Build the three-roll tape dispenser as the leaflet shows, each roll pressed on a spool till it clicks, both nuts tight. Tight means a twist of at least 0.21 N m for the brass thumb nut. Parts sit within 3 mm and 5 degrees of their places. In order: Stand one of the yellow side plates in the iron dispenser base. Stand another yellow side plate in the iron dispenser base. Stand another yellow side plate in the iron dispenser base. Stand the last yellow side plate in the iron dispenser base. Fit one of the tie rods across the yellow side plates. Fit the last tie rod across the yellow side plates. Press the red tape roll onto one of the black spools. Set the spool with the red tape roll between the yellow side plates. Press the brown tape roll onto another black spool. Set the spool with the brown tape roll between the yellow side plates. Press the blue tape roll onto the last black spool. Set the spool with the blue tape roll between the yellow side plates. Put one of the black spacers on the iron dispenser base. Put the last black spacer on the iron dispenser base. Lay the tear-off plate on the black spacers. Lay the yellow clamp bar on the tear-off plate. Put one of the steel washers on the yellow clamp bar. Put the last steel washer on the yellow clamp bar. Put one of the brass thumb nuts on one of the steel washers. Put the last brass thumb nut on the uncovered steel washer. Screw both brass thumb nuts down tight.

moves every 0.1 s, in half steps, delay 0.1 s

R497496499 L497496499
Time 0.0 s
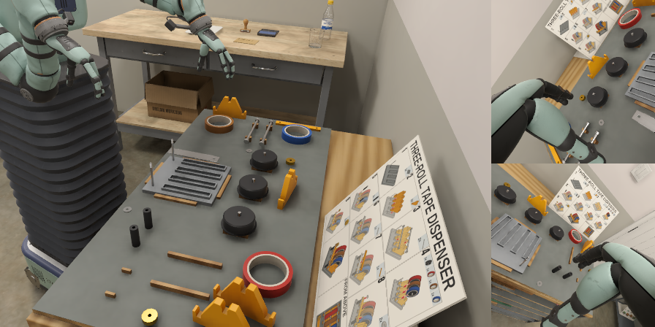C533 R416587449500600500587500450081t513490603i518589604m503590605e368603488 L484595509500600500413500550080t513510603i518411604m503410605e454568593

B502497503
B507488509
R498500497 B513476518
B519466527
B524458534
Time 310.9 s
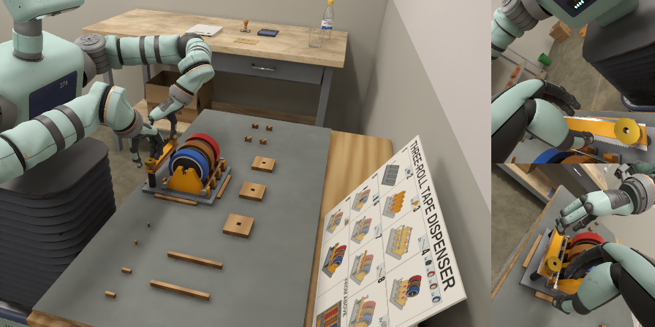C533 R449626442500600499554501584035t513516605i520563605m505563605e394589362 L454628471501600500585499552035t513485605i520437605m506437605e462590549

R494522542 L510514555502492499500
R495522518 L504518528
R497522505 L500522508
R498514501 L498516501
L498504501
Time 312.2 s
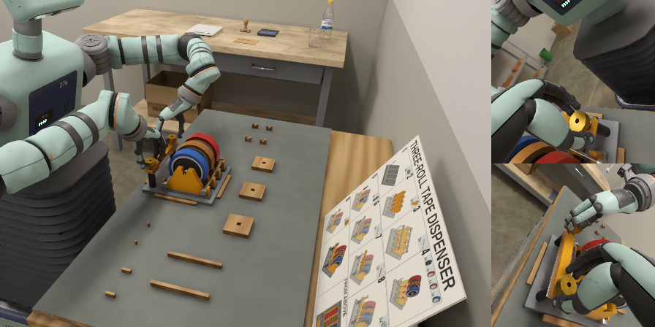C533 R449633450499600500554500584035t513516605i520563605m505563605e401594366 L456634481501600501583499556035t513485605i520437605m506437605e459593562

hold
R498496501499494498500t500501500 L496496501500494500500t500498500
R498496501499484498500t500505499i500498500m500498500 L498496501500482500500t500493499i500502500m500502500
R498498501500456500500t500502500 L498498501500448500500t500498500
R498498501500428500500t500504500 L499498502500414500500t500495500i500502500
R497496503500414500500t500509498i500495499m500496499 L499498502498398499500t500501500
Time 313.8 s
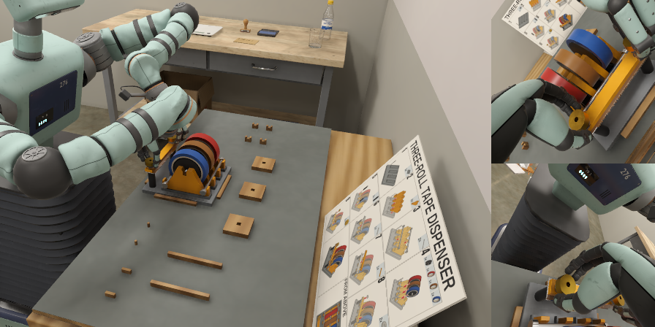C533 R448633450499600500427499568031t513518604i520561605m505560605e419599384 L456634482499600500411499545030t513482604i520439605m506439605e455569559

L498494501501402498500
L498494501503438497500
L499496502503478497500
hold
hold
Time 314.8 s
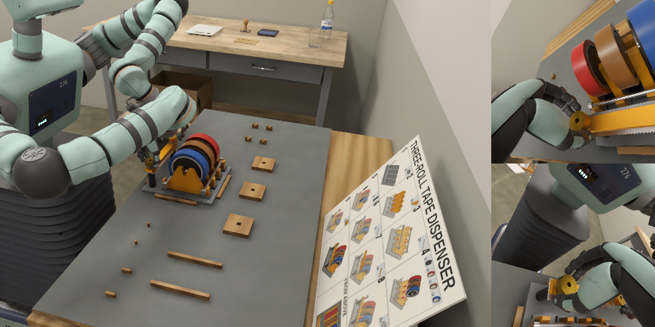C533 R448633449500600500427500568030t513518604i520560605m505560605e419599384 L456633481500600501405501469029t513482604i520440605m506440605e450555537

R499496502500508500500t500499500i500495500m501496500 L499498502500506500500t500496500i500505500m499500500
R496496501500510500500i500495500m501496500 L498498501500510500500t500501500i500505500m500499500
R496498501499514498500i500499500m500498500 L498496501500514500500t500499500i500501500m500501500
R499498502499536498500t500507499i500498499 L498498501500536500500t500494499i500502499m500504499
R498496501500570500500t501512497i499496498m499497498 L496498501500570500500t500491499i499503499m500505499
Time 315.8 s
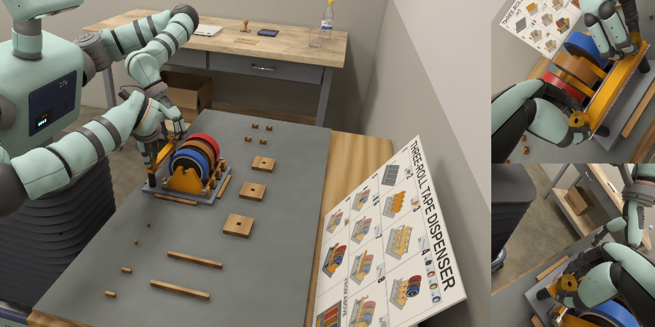C533 R448634449500600499500501600020t513523604i520554605m505556605e405598369 L456634481500600502413499549020t514477604i520445605m505444605e455573565

R498496501500600500500 L501498502498602501500t499489497i499505498m500507498
R498496501501600498500 L500498500499600502500
R499496498501602498500 L500496500499600502500
R499496498500602500500 L500496500499600502500
R498496501500602500500 L500496500499602502500
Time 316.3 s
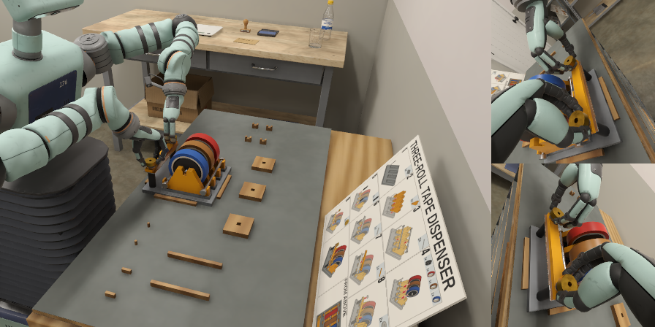C533 R448634450499600500587500549020t512522604i521554605m505556605e402588368 L456634482501600502499498600019t514477604i520445605m505444605e452583577

R498496501498600499500 L499496498499602502500
R498496499498600499500 L498496499501602502500
R498496499498592499500 L498496499500592500500
R498496499498576501500 L497496497500576500500
R498496499498566501500e518440574 L497496497502566501500t497490497m500507497
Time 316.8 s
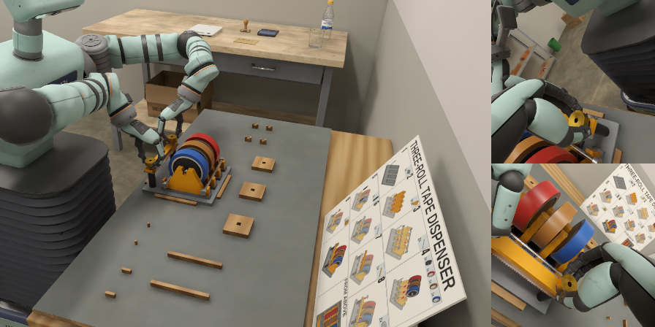C533 R449634450500600501591500459020t512522604i521553605m505555605e416571387 L456634482501600500580499560019t514477604i520445605m505444605e459592563

R496496499498554501500t502512497i498494498m500494498e499416582 L495496497502554501500e512514448
R496494499500530500500t502508498i498496498m500496499e490434557 L495496497500530500500
Rt502510498i498495498m500495499
Rt502509498 L497496497502502499500t497492498i500503500m500505499
R498496499t502510498 Lt497492498i500502500m500504499
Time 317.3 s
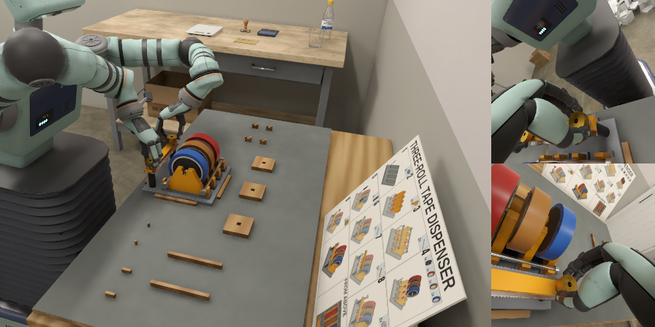C533 R449634450500600500569500428020t513522604i520554605m506556605e417555402 L456634482500600500597500525019t514477604i520446605m505445605e461594554

Rt501511497i499493498m499493497 Lt497491497i500503499m500505498
Rt501508498i499495499m500496498 L496496499500498500500t498494498i499502499m500504498
R498496499500494500500t500502500i500499500m500499500 L498496499500492500500t500499500i500501500m500501500
R498496499500476500500t500499500i500501500m500501500 L497496497500478500500t500501500i500499500m500499500
R496498499500442500500t500499500i500502500m500502500 L497496497500442500500t500501500i500498500m500499500
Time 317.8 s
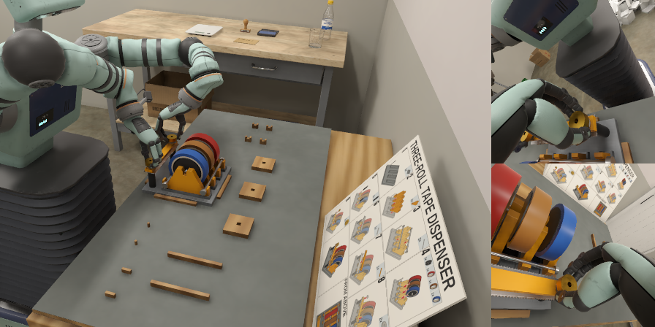C533 R449634450500600500571501429021t513522604i520554605m506555605e417555402 L456634482500600500596500527020t513478604i520445605m506444605e461594555

R496498499500412500500t500498500i500502500m500503500 L498498499500410500500t500502500i500497500m500498500
R498498499502398499500t499498500i500503500m500503500 L498498501499398498500t500502500i500497500m500497500
R498498499502396499500t500497500i500503500m500504500 L498496501499396498500t501502500i500497500m500497500
R498498499501396498500i500503500 L498496499498396499500
R498498501501396498500t500499500m500501500 L498496501498398499500t500501500
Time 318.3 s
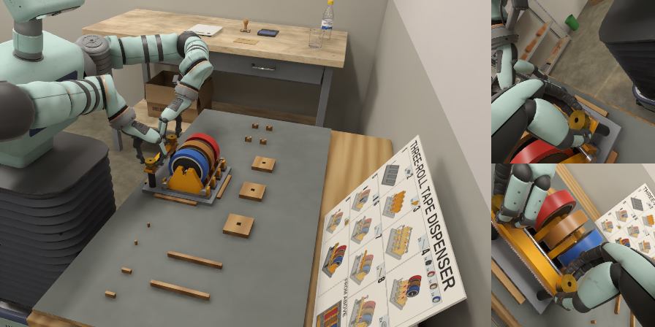C533 R448634450499600500600501500028t513519605i520558605m505559605e409571379 L456634481501600502549498587027t513481604i520441605m506441605e456593571

R498498501502396499500t499500500 L498496501498398501500i500499500m500499500
R500496500502396499500 L498496501498396501500t499500500
R500496500502396499500 L498498501498396499500
R500496500502398501500 L498496501499398498500
R500496500504398501500 L500496500499396498500
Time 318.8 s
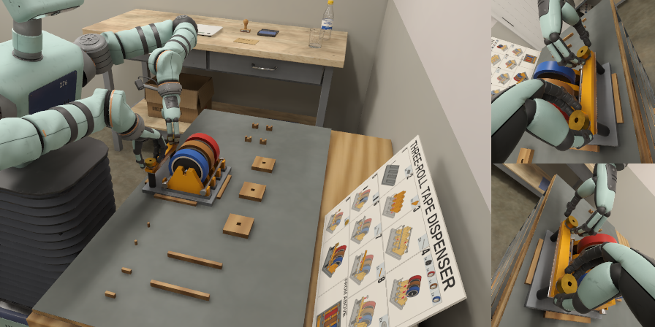C533 R448634450500600498555502583030t513518605i520560606m505561605e400582367 L456634482500600501454499589030t513482604i520440605m506439605e453582576

R499498502504396501500 L499496498499396496500
R497498503502396501500 L498496499501396496500
R497496503501396502500 L498496501501396498500
R497496503500396500500 L499494502501396498500
R499496502500408500500e556516561 L497494503503410497500e464412392
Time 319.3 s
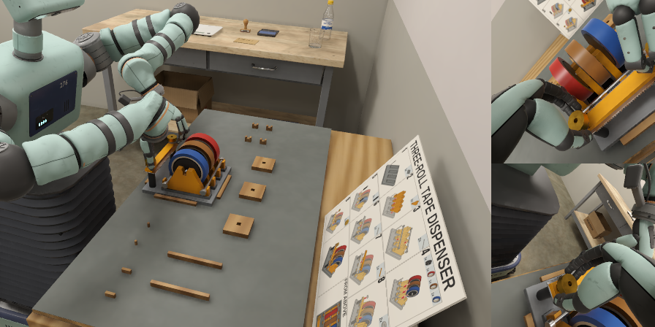C533 R448634449500600500462500592030t513518605i520561606m505561605e412593375 L456634481499600500401499511030t513482604i520440605m506439605e456567552

R499496502500448500500 L496494501503448497500
L498494501
R497496503498496501500
hold
hold
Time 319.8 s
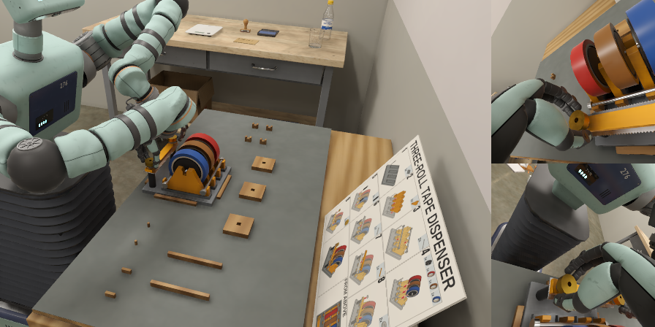C533 R448634449500600501427500568030t513518605i520561606m505561605e419594383 L456634481501600500405501469030t513482604i520440605m506439605e450555537

hold
hold
R496496501
hold
hold
R496498501500502500500t500502500i500498500m500499500 L498496501500502500500m500501500
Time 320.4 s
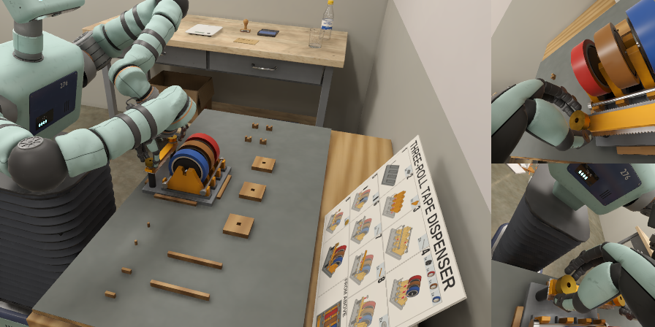C533 R448633450500600500426500568030t513518605i520561606m505561605e419594383 L456634481501600501405501469030t513482604i520440605m506439605e450555537

R496498501500506500500t500506500i500494500m500495500 L498496501500504500500t500496500i500504500m500505500
R499496502500508500500 L499498502500506500500
R499496502500508500500t500501500i500494500m500495500 L499498502500508500500t500496500i500504500m500505500
R498498501500512500500i500494500m500495500 L498496501500512500500t500499500i500504500m500505500
R499498502500522500500i500494500m500495500 L498496501500522500500t500501500i500504500m500503500
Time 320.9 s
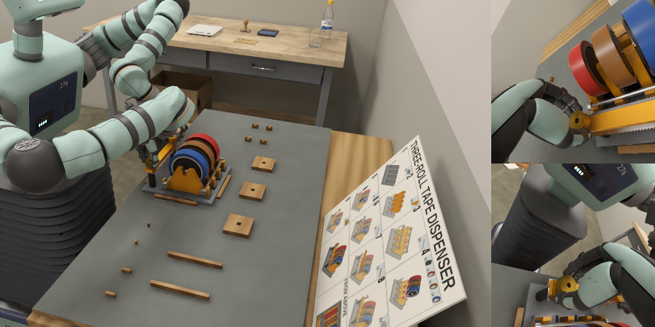C533 R448633450500600500431500572023t513520605i520555606m505556605e418594382 L457634481500600501403501475023t513479604i520444605m506444606e451556539

R498498501500552500500t500506499i500498499m500499499 L498498501500554500500i500504500m500500499
R498498501500584500500t501512497i499497498m500498498 L498498501501584502500t500497500i499501500m500503499
R500498500500598500500t502517495i498495497m500495497 L496498501501598502500t500491498i499502499m499505498
R500496500500602500500t502516496 L496498501498600501500t500485497i499505499m499508498
R498496501499602498500i499493498m499493497 L497498503498600501500t500485496i499506498
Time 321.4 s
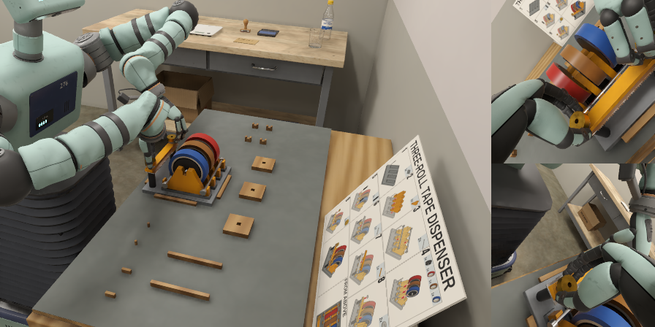C533 R448634450499600499490500600020t513522604i520554605m506556605e409594372 L456634481500600502408499540022t514479604i520445605m505445605e455568557

R498496501499600498500t501513497m499493498 L499498502499602502500i499507498m500508497e481546585
R500496500502600499500 L498498501499602502500
R498496501502600499500 L498498501498602501500
R498496499500600500500 L498498501499600502500
R498496499500602500500 L498498501499600502500
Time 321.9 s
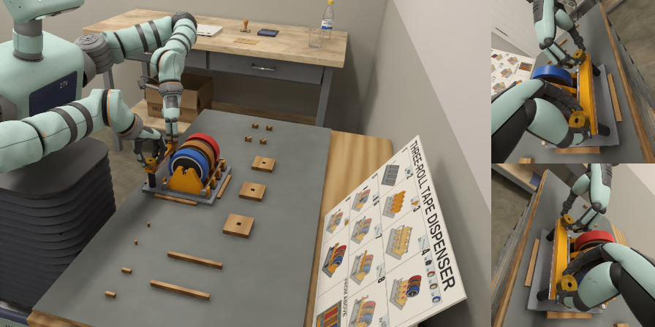C533 R448634450499600500576501565019t513523604i521554605m505556605e400583367 L456634482501600502481498598020t514478604i520445605m505445605e452580576

R498496499499602498500 L498498499499600502500
R498496501498602499500 L498498499501602502500
R498496499498602501500 L498496499501602502500
R498496499498600499500 L496496499501602502500
R498496499496600499500 L496496499501602502500
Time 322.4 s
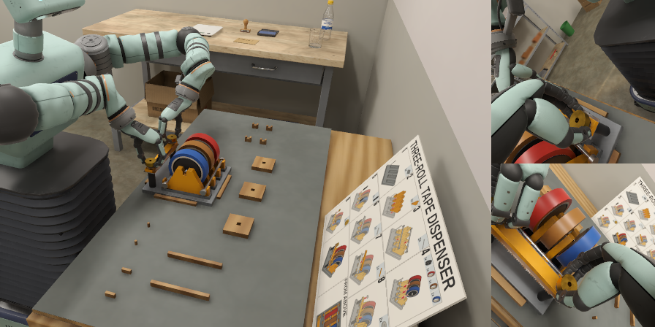C533 R449634450499600502597501475020t513523604i521554605m505556605e412571381 L456634482501600501569499572020t514478604i520445605m505445605e457590569

R496496499496594501500e523422612 L496496499502594501500t499487497e521520417
R496496499496558501500 L496496499502558501500
R496494499498520501500
R496494499498504501500 Lt499489497i499506498m500507498
R496496499 Lt499491498i499505499m500505499
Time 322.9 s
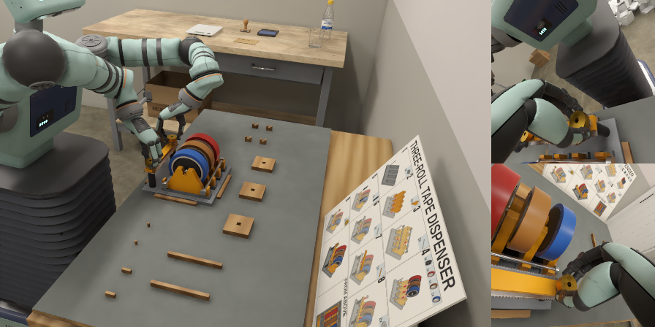C533 R449634450500600501569501428020t513523604i521554605m505556605e417555402 L456634482500600501597500525020t513478604i520445605m505445605e461594554

hold
hold
L498496499500502500500
Rt500506499i499496499m500496499 Lt500495499i500502499m500503499
Rt500499500i500499500m500499500 L498498499t499500500i500500499m500500499
R496496499500496500500i500501500m500501500 L498498499500496500500t500501500i500499500m500499500
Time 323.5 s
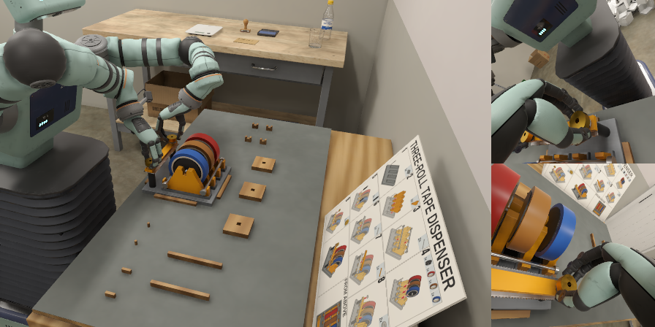C533 R449634450500600500569500428020t513522605i521554605m505556605e417555403 L456634482500600501597500525021t513479605i520445605m505445606e461594554

R496498499500490500500t500499500i500502500m500502500 L496498501500490500500t500502500i500498500m500498500
R496498499500466500500t500498500i500502500m500502500 L496498501499468498500t500502500i500498500m500497500
R496498501500430500500t500497500i500503500m500503500 L498498499499430498500t500503500i500497500m500497500
R498498501500406500500t500496500i500504500m500504500 L498498499500406500500t500504500i500496500m500496500
R498496499500398500500t500497500m500503500 L500496500500398500500t500502500m500496500
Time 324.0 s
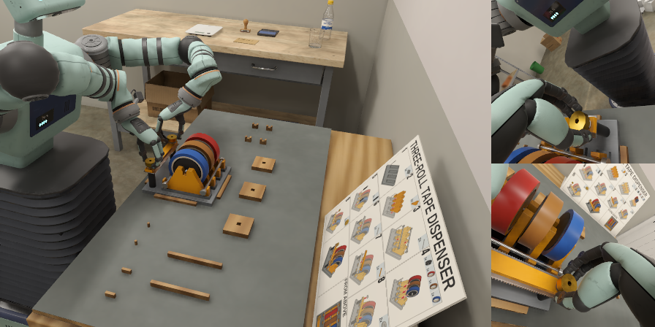C533 R448634450500600500587500450026t513520605i521557606m505559606e415560394 L456634482501600501586499551027t512482605i520442605m505442606e460594560

R498496499500396500500t500499500i500503500 L500496500499396498500t501500500
R498498499502396499500i499501500e442562417 L498496501498396499500m500499500
R498498499502396499500 L498496501498398499500t500499500
R499498498502396499500 L498496501498398499500t500499500
R502496499502396499500t499500500 L496496501498398499500
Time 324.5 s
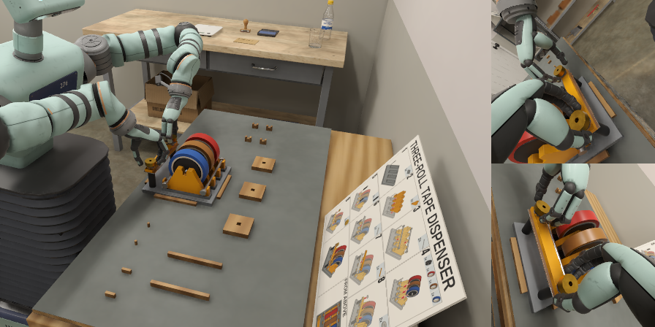C533 R448634450499600499590502544031t513517605i521561606m505561606e403577370 L457634481501600502506498600031t513483605i520439605m505439606e453587576

R502496499504396499500 L498496501498396499500
R500496500504398499500 L499498498498396499500
R499498502502398501500 L499498498499396498500
R499498502502396501500 L498496501501396498500
R499496502502394501500 L498494501501396496500
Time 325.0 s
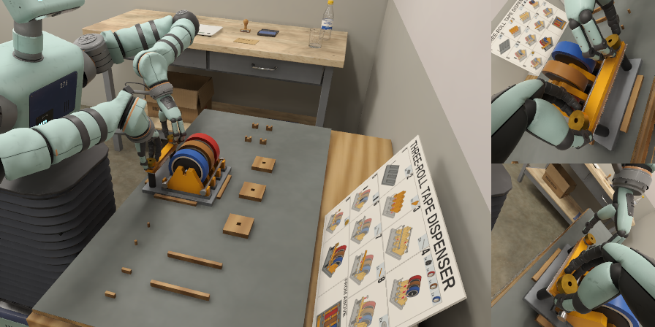C533 R448634450500600499514501599031t512517605i520561606m505561606e403588369 L456634481499600501420499560031t513482605i520439605m505439606e455576567

R497496503500394500500 L498494501501396496500
R497496503500396500500 L498496501501396498500
R497496503500420500500e548514555 L499496502501420498500e467426403
R499496502500462500500 L499494502503462497500
hold
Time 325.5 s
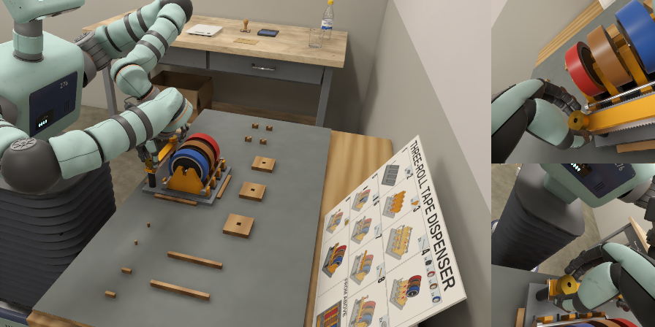C533 R448634449500600501430500571031t512517605i520561606m505562606e418594382 L457634481500600500403500474031t513482605i520439605m505439606e451557539

R497498503498498501500 L498496501500498500500
hold
hold
R498496501500502500500t500506500i500493500m500494500 L499498502502502499500t500494500i500505500m500506500
R498496501500506500500 L496498501502504499500
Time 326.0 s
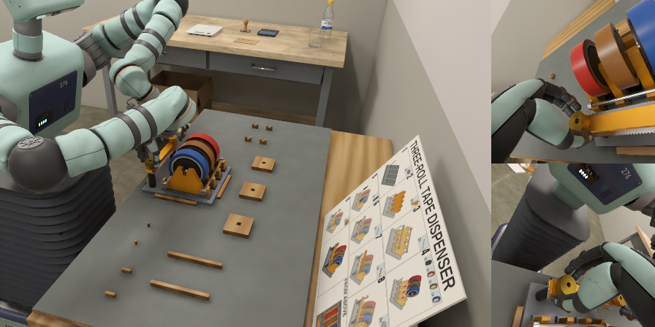C533 R448634450500600500427500568031t512517605i520561606m505562606e419594383 L457634481500600500405500469031t513482605i520439605m505439606e450555537

R498496501500506500500i500493500m500494500 L496496501500506500500i500505500m500506500
R496498501500508500500t500500499i500493499m500493499 L499496502500508500500t500500499i500505500m500506500
R497498503500512500500i500498499m500496499 L499498502500512500500t500498499i500501500m500502499
R499498502500522500500t501507499i499497499 L498498501500522500500t500492498i500502499m500503498
R498498501500554500500t502514497i499496498m500496498 L498498499500554500500t501486497i499504499m500504498
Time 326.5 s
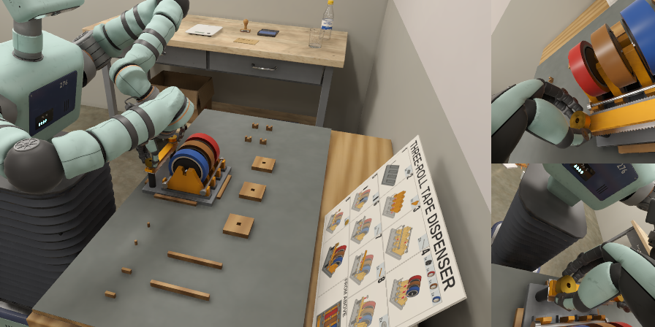C533 R448634450500600500432500573022t512519605i521553606m505554606e417594382 L457634482500600501403501476022t513480605i520444606m505445606e451556539

R500496500500584500500t502518496i499493498m500495497 L498498499498584501500t501485496i499506498m500506497
R500496500500598500500i499493498m500494497 L498496501498598501500
R498496501500600500500 L498496501500600500500i499506498m500507497
R498496501500600500500t502515496 L498496501500600500500
R498496499500600500500 L498496501501602502500
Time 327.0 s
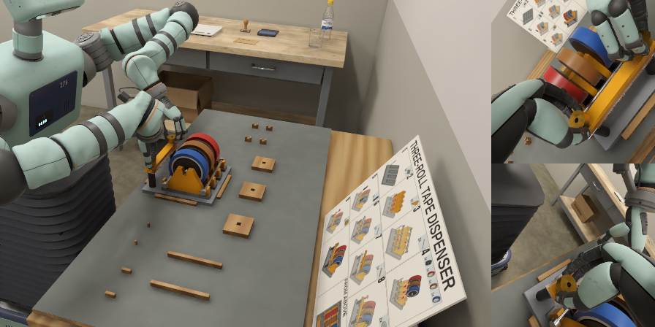C533 R448634450500600499500501600020t512521604i521553605m506555605e406592370 L456634481500600501413500549020t512477604i520444605m505445605e455571562

R498496499501600498500 L498496501499602502500
R498496499501600498500 L498498499499600502500
R498496499500600500500 L498496499498600501500
R498496499500602500500 L498496499499602502500
R498496501499602498500 L498496499501602502500
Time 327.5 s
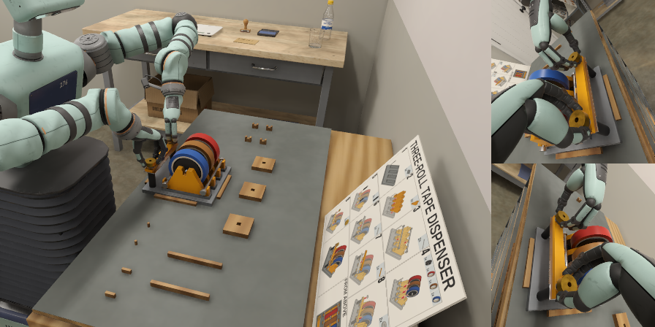C533 R448634450499600500582501558020t512522604i521554605m506556605e401581368 L456634482501600502490498599020t513477604i520444605m505445605e452582577

R498496501498602499500 L496496499500602500500
R498496499498602501500 L496496499501602502500
R496496499496600501500e551426600 L496496499501602502500
R496496499496600499500 L496496499501602502500
R496496501496594499500e523422614 L494496500502594499500e522520418
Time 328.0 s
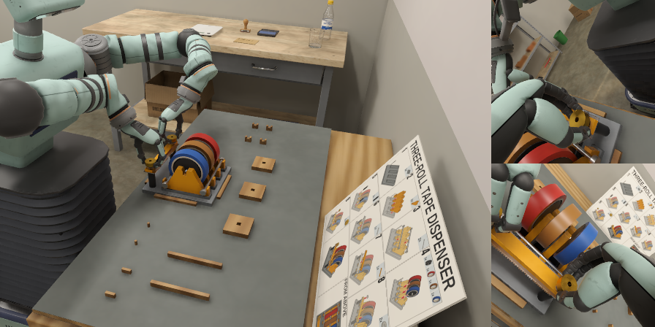C533 R449634450499600502597501475020t512523604i521554605m506556605e414566387 L457634482500600501569499572020t514477604i520444605m505445605e458591565

R496494499496560501500 L494496500502560499500
R496494499
L496494499501504498500
hold
Rt502510497i498494498m499494498 Lt500490498i500505499m500504499
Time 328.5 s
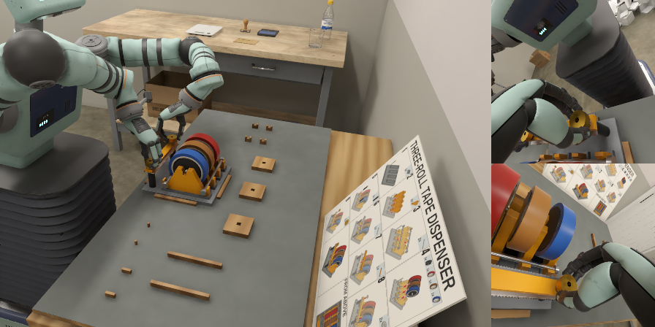C533 R449634450500600501569501428020t512522604i521554606m506556605e417555402 L456634481500600500597500525020t513477604i520444605m505445605e461594554

Rt501503499i499498499m500498499 L496496501t500497500i500502500m500501500
Rt500499500i500501500m500501500 Lt500501500i500499500m500499500
R496496501500494500500t499499500 L496496499500494500500t500501500m500499500
R496496501500484500500t499498500i500501500m500502500 L496498501500482500500t500501500i500498500m500498500
R498498501500450500500t500498500i500502500m500502500 L498498501502450499500t500502500i500497500m500497500
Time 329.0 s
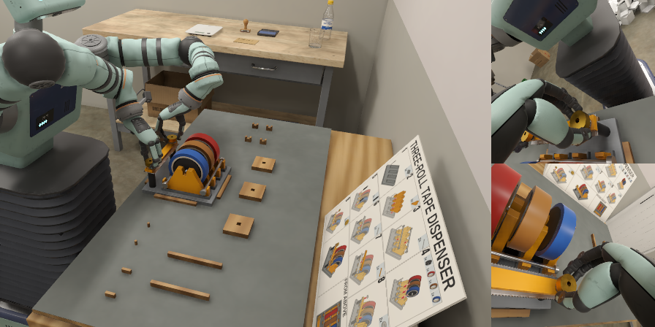C533 R448634450500600501571501429023t513521604i521556606m506557606e417555402 L456634481500600500596500527023t513480605i520443605m505444605e461594554

R498498501500414500500t500496500i500504500m500504500 L498498499500416500500i500498500
R498498499500400500500t500497500 L498498499499400498500t501501499
R498498499501396498500t500498500i500503500 L498496501499396498500
R498498499501396498500 L500496500498396499500i500499500m500498500
R498498499500396500500i499501500m500499500 L500496500498396499500t500501500
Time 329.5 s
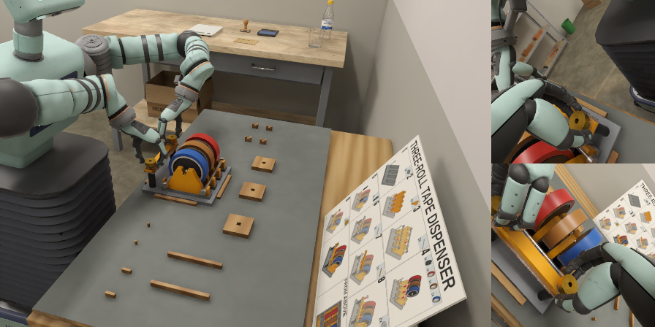C533 R448634450499600500600501496031t512518604i521560606m506561606e410571380 L456634481501600502552498585027t513482604i520441605m505441605e457592570

R498498499502396499500 L498496501498396499500i500498500
R499496498504396499500 L498496501498398499500t499500501
R501496498502396499500 L498498501498398499500
R502496499502398499500 L498498501498396499500
R501498502502398501500 L498496501499396498500
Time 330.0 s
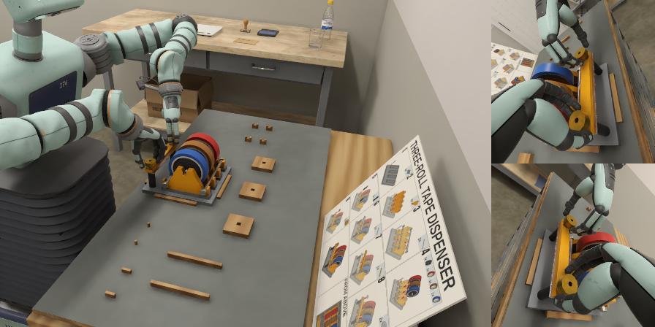C533 R448634449500600499558501581031t512517604i520561606m506560606e400582367 L456634482500600502458498591030t513482605i520439605m505440605e453581576

R499498502502396501500 L499494498499396498500
R497496503502394501500 L499496498499396496500
R496496501502396501500e559522551 L498496501501396496500
R496496501500396500500 L499494502503396497500
R497496503500402500500e559516564 L496494501503404497500e466416387
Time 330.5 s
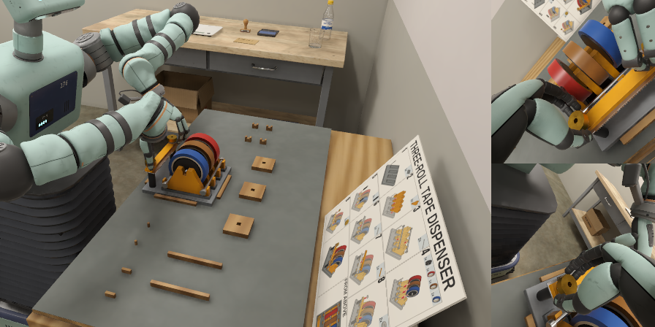C533 R448634449500600500465500594031t512517604i520561606m506560606e411592374 L457634481499600500401499515030t513482605i520439605m505439605e456567553

R499498502500440500500 L498496501501440498500
L501494502501478498500e486476473
R499496504498496501500 L499494502
hold
hold
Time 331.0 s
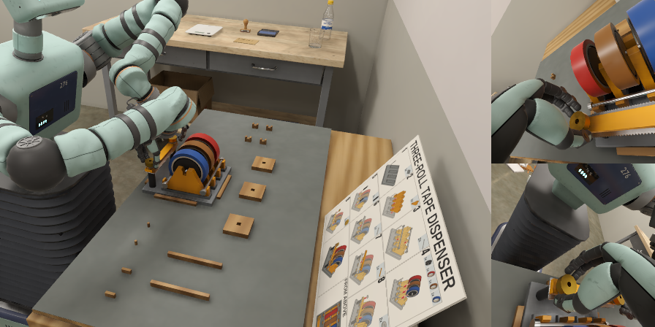C533 R448634450500600500427500568031t512517604i520561606m506560606e418593383 L457634481501600501405501469030t513482605i520439605m505439605e450554537

R498498501500502500500t500503500i500496499m500496499 L498498501500502500500t500496500i500502500m500503500
R498498501500504500500t500505500i500493499m500494499 L498498501500504500500t500494500i500504500m500505500
R496496501500506500500i500494500m500494500 L498496501500506500500t500494500
R496496501500508500500t500504500i500496500m500495500 L498496501500508500500t500499500i500504500m500505500
R498496501500512500500t500499500i500496500m500501500 L499498502500512500500i500504500m501500500
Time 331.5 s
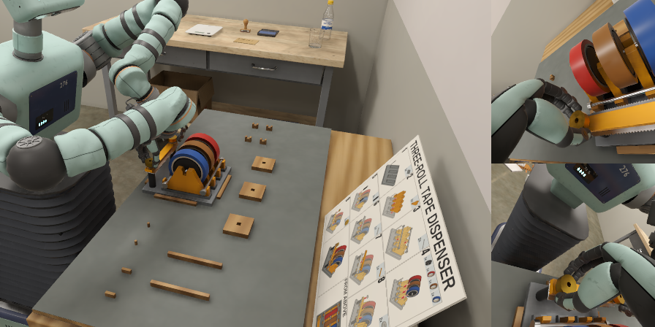C533 R448634450500600500429499570023t512520604i520556605m506556605e418594382 L456634481500600501404501472023t513479605i520442605m505443605e450555538

R498496501499522498500i500495500 L499498502500522500500i500504500
R498498501499554498500t501504499i500499499m499497499 L498498501500554500500t500493499i500500499m500502499
R498498501500584500500t501509498i499497499m499494499 L498498499501584502500t501488497i500502499m500505498
R501498502500598500500t502514497i499495498m499492498 L498498501501598502500t501486497i499503499m499507498
R501498502500602500500t502514497i499493498m500492497 L499496502498602501500t500487496i499504499
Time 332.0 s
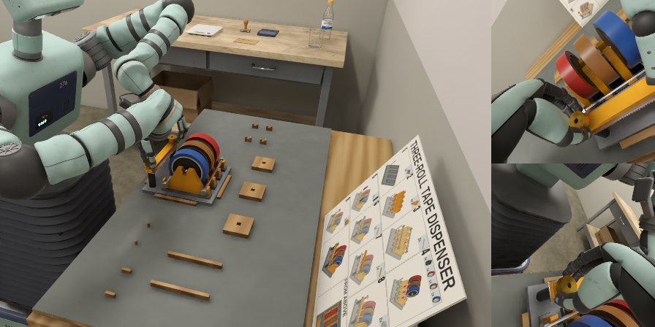C533 R448634450500600500462500593022t512520604i520554605m505556605e412594375 L456634481500600501401500512021t513477605i520444605m505443605e454562550

R500498500502602499500 L499496502498602501500t499487496i499504499m500508497
R499498498502600499500t500513497 L501498502498600501500t499486496
R498496499500600500500 L501498502498602501500t498487496
R498498499500602500500 L500496500498602501500
R498498499502602499500 L500496500499600502500i500505499
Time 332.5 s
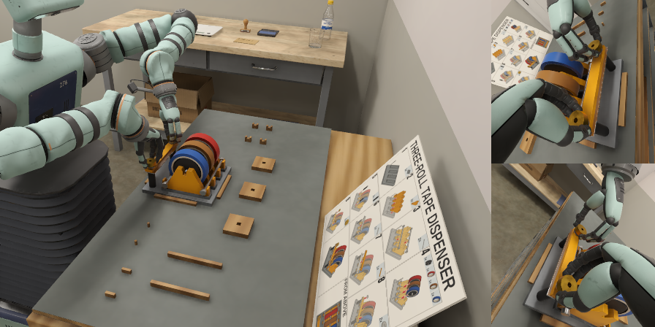C533 R448634450499600499554501584020t512522604i521553605m506556605e400585367 L456634482501600502454499589019t515476605i520445605m505444605e452578575

R498496499502602499500 L502496499499600502500
R498498499499602498500 L501496498499602502500
R498498499498602499500m499490497 L499496498499602502500
R498496499498602501500 L497496497501602502500
R498496499498602501500 L497496497500602500500t496487496
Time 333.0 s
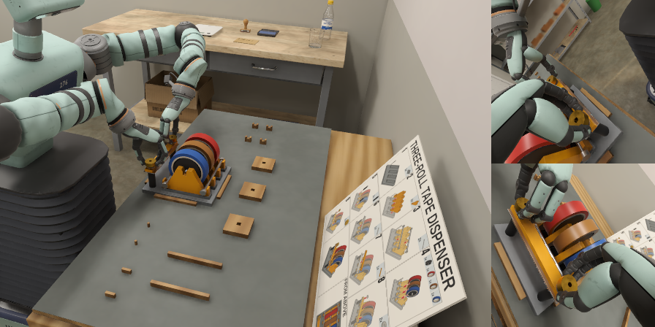C533 R448634450499600501600501503020t512523604i521554605m506556605e409574377 L456634482501600501546499589019t515476604i520445605m506444605e455588572

R498496499498600499500 L497496497501600502500
R496496499496594499500e525424612 L497496497501594502500
R496496499498560499500 L497496497500560500500e513514444
R496496499498522499500e502480529
hold
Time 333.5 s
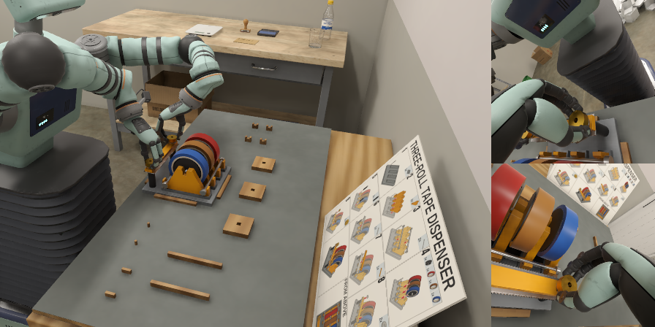C533 R449634450500600501571500429020t512522604i521554605m505556606e417556402 L457634482500600500596500527019t514476604i520445605m506444605e461593555

hold
R496496499500494500500t501509498i498495499m500493498 L494496495502496499500t498490497i499503499m500506498
R496498499500482500500t500503499i499498499m500497499 L494496495502484499500t499497499i500501499m500502499
R496498499501450502500t500499500i500501500m500501500 L495496497500448500500t500501500i500499500m500499500
R496498499501416502500t500499500 L497496497500414500500t500501500i500498500m500498500
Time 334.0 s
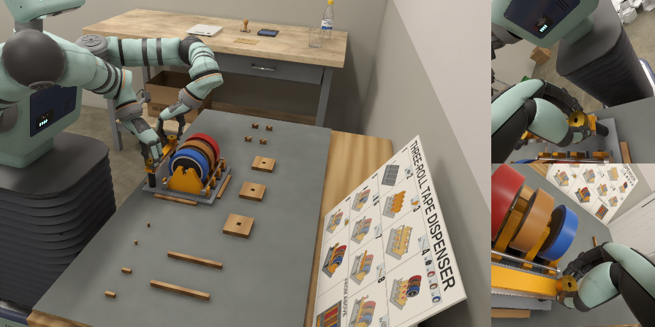C533 R449634450500600500574500432021t512522604i520554605m505556606e417556401 L456634482501600501595499530020t514477604i520445605m506444605e461594555

R496498499500400500500t499498500i501502500m500502500 L497496497500400500500t500501500i500497500m500498500
R497498497499396498500t499497500i500502500m500502500 L498496499498396499500t501501500i500497500m500498500
R498498499501396498500t499496500i500504500m500504500 L498496499498396499500t501502500i500497500m500497500
R498498499502396499500 L498496499498398501500t501502500i500499501m500498500
R498498499502394499500t500498500i500503500 L498496501498398501500
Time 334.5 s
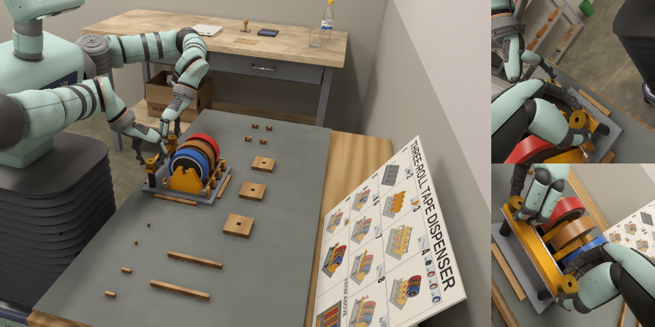C533 R448634450499600500599501515027t512519604i521557605m505559606e407574375 L457634481501600502534498594026t513480605i521441605m506440605e455590574

R499498498502394499500t501500500m500500499 L498496501498396499500i500500501
R499496498502396499500i499501500 L498496501498396499500i500499500
R502496499502398499500m501499499 L498498499499396498500t499501500
R502498501502396499500 L498498499499396498500
R498498501502396499500 L499496498499396498500
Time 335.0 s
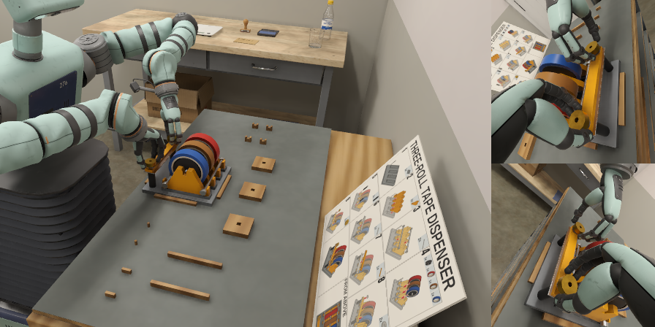C533 R448634450500600499542501591030t512518604i520560605m505561605e401584367 L456634482500600501441499581029t514482605i521440605m506439605e453580573

R496496501502396501500 L500494500499396498500e511432397
R496496501501396502500 L498494501501396498500
R497498503500396500500 L496494501503396497500
R499498502500402500500 L497496503503404497500e468422386
R501496502500438500500e538512543 L501496502503440497500
